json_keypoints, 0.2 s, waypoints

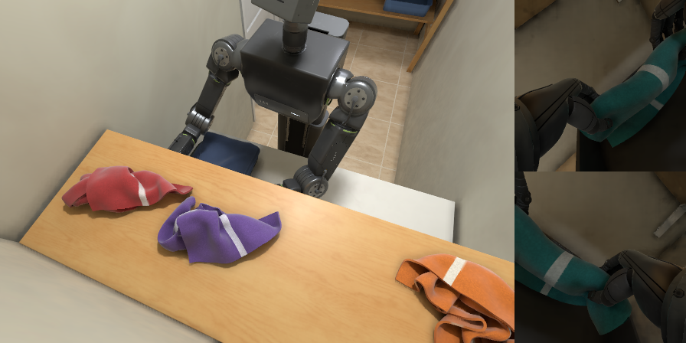R 656 -235 126, 44 13 -89, 89 7 45, 21, tips 13 21 105, 18 55 106, 4 53 105, -11 48 103, -23 49 92. L 636 -66 127, 44 -15 -89, -89 10 -45, 23, tips 14 -22 105, 17 -58 106, 3 -57 105, -11 -52 103, -23 -53 92. Base. Camera 646 243 1009, -37 -27 -89, -48 87 -6
{"right": {"points": [603.2, -250.7, 232.1, 638.0, -236.3, 116.3, 674.4, -233.4, 134.8], "thumb": [12.5, 20.5, 104.9], "index": [17.9, 54.8, 105.8], "middle": [3.5, 53.2, 105.5], "ring": [-10.8, 48.2, 102.9], "little": [-23.2, 48.6, 92.0]}, "left": {"points": [583.2, -47.8, 233.7, 616.3, -63.6, 117.4, 654.7, -68.0, 137.0], "thumb": [13.6, -21.7, 104.9], "index": [17.2, -58.0, 105.5], "middle": [3.2, -57.2, 104.8], "ring": [-10.9, -52.4, 102.5], "little": [-22.7, -53.1, 91.7]}, "base": [0.0, 0.0, 0.000]}

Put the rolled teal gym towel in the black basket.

{"right": {"points": [603.0, -251.0, 207.1, 644.4, -236.2, 94.7, 667.3, -234.3, 106.3], "thumb": [12.9, 23.8, 104.4], "index": [17.8, 52.7, 105.3], "middle": [3.6, 51.7, 104.9], "ring": [-10.7, 47.0, 102.5]}, "left": {"points": [583.0, -47.8, 208.3, 617.6, -63.7, 92.7, 653.2, -67.7, 110.9], "thumb": [13.0, -23.9, 104.5], "index": [17.2, -56.2, 105.2], "ring": [-10.9, -52.5, 102.5]}, "base": [-0.1, 0.1, 0.000]}
